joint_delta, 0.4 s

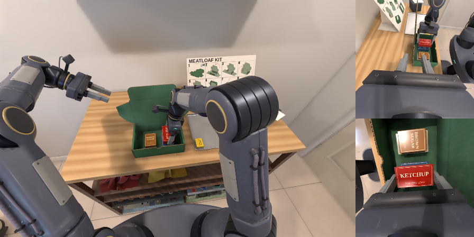R joints -46 41 -37 94 22 54 -87, 471 -25 67, 1 25 -97, 100 0 0, 95. L joints 2 35 -20 56 45 102 -104, 550 215 260, -1 -82 -57, -100 0 2, 35. Torso joints 469. Base. Head -8 47. Camera 52 -9 623, 67 -10 -73, -14 -99 0

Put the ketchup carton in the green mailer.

R521516518515513465482515 L500500500501500500500500 B500500500
